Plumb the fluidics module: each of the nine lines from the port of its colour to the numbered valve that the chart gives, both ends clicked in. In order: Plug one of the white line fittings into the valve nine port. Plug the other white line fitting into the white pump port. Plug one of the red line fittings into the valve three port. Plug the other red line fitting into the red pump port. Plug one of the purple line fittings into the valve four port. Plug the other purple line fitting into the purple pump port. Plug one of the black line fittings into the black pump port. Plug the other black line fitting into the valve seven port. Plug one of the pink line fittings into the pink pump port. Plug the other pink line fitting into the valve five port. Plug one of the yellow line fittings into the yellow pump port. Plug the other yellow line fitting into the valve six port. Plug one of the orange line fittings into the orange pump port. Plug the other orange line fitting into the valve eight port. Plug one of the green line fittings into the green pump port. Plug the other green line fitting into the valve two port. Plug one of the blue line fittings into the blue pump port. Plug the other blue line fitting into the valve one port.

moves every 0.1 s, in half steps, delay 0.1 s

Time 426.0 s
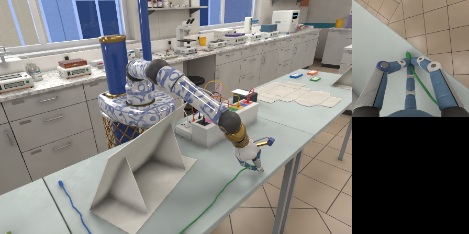C526 R570643429549586516442545432003t500490645i510503647m494504646e480555464

hold
R500494500t500500503i493504499m499501501
R500490502t500503502i491504499m498501501
R503484507t500504501i491504499m498502501
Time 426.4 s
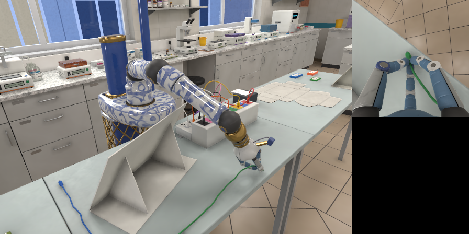C526 R570642429549586516442545432004t500489646i510504647m492504647e480555464

R505482515497500504500t500502501i490502498m501500500
R513484535496500507500t500499501i492499497m504498498
R521490557494500509500t500496500i495497496m508496496
R530498584491500514500
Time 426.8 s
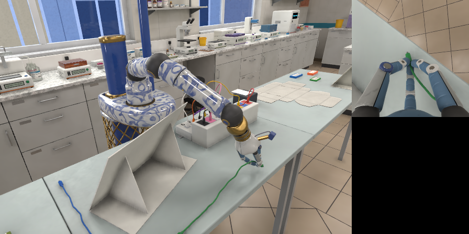C526 R572639434546588514440542432005t500490648i504508648m489506648e482550466

R536502605490502518500
R541500619489502522500
R540494624487502522500
R535480628487500522500e568448596
